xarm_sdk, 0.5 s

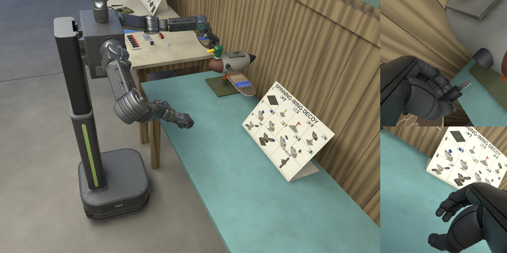R 365 -329 902, 28 9 -96, 95 -20 25, 26, tips 13 20 105, 20 58 105, 6 58 106, -9 34 55, -18 33 49. L 720 207 999, -2 4 -100, -100 1 2, 10, tips 12 -29 105, 21 -51 105, 5 -51 106, -9 -35 47, -18 -35 43. Base. Camera -42 -1338 1888, 29 68 -67, 94 -33 8
right.set_servo_cartesian([364.7, -329.1, 901.6, 165.2, -8.1, 80.1])
right.set_gripper_position(271)
right.move_thumb(12.5, 19.9, 104.5)
right.move_index(20.1, 58.1, 105.5)
right.move_middle(5.7, 58.4, 105.5)
right.move_ring(-8.6, 34.2, 55.1)
right.move_little(-18.4, 33.3, 49.4)
left.set_servo_cartesian([719.7, 207.4, 998.8, 178.8, 2.1, -90.4])
left.set_gripper_position(106)
left.move_thumb(12.1, -28.6, 104.6)
left.move_index(20.5, -51.0, 105.4)
left.move_middle(5.4, -51.4, 105.9)
left.move_ring(-8.8, -35.3, 47.0)
left.move_little(-18.2, -34.7, 42.8)
base.move(0.0, 0.0, 0.0)

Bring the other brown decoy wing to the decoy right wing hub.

right.set_servo_cartesian([364.6, -329.4, 901.5, 165.2, -8.1, 80.1])
right.set_gripper_position(276)
right.move_thumb(12.6, 20.0, 104.5)
right.move_index(20.1, 57.7, 105.5)
right.move_middle(5.7, 58.0, 105.5)
right.move_ring(-8.6, 34.2, 55.2)
right.move_little(-18.5, 33.5, 48.7)
left.set_servo_cartesian([731.9, 194.6, 995.2, 179.6, 2.9, -87.6])
left.set_gripper_position(0)
left.move_thumb(15.2, -47.9, 97.0)
left.move_index(18.2, -42.0, 102.1)
left.move_middle(4.7, -40.4, 100.9)
left.move_ring(-9.0, -35.5, 46.8)
left.move_little(-17.9, -34.7, 42.8)
base.move(0.1, 0.1, 0.0)
